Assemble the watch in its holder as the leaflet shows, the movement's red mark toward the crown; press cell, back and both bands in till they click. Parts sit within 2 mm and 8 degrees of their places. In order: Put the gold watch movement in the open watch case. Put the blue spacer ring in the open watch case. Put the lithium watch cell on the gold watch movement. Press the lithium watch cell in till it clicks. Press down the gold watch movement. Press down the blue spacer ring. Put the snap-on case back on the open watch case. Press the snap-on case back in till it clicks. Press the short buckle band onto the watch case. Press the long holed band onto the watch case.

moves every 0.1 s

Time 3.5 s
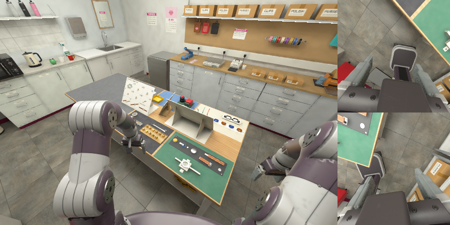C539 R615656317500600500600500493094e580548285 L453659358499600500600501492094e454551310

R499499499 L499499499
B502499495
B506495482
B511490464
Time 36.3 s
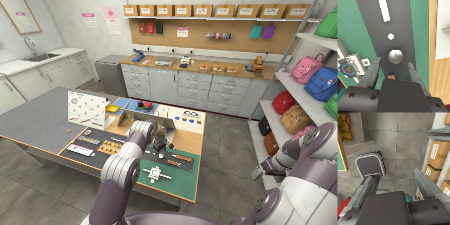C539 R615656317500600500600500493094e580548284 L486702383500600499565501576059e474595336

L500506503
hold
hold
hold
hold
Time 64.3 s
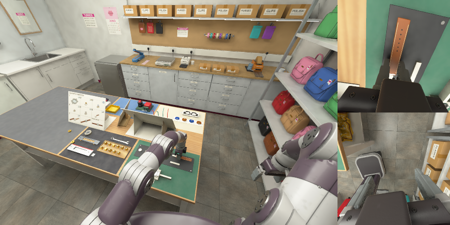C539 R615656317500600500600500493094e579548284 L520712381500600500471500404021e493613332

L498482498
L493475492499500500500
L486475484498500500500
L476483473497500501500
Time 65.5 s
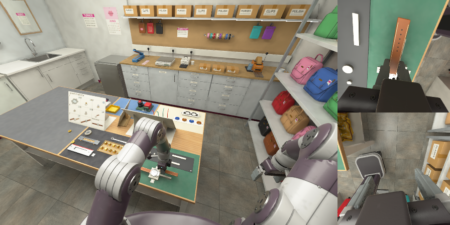C539 R615657317500600500600500493094e580549285 L492703349497600492472492404021e482582328

L492509490497500501500
L496511495
L497510498
L498506499
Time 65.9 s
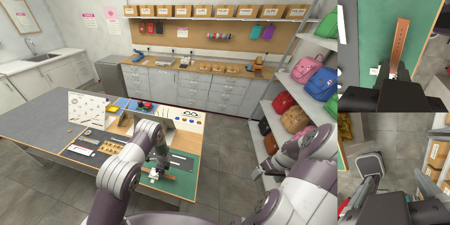C539 R615657317500600500600500493094e580549284 L489707346496599489472488405021e482586329

hold
hold
hold
hold
L499501499498500501500
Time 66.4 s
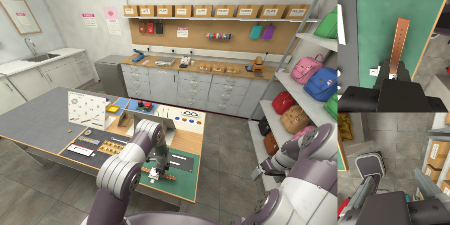C539 R615657317500600500600500493094e580549284 L489708346496599490472489405021e482586329

L498502499496500502500
L499501500
hold
L499500500504500498500
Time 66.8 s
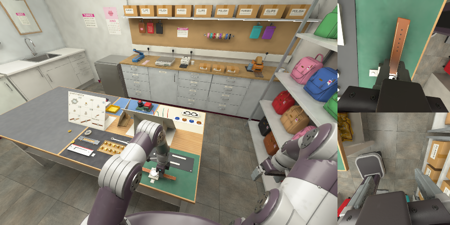C539 R615657317500600500600500493094e580549284 L489708347494599486472485405021e482588330

L499501499508500497500
L499501499510500496500
L499500499509500496500
L498500499506500497500
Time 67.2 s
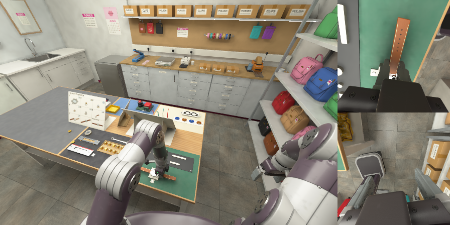C539 R615657317500600500600500493094e580549285 L490709347499600498471498404021e481586328

hold
L499499500
hold
hold
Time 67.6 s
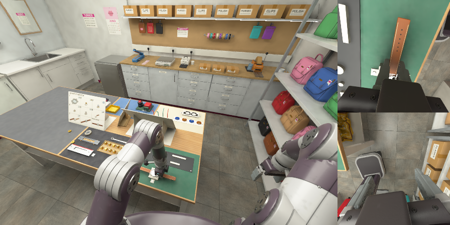C539 R615657317500600500600500493094e580549284 L489709347500600500471500404021e481586328

hold
L500501499
L500504499
L499505499
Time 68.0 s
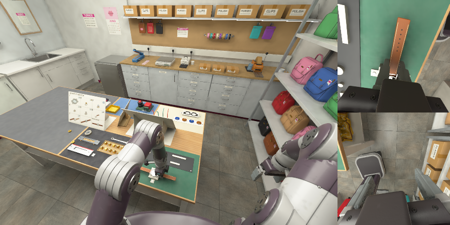C539 R615657317500600500600500493094e580549285 L489710347500600500471500404021e481586328

L499506499500500500500
L499508499
L499510499
hold
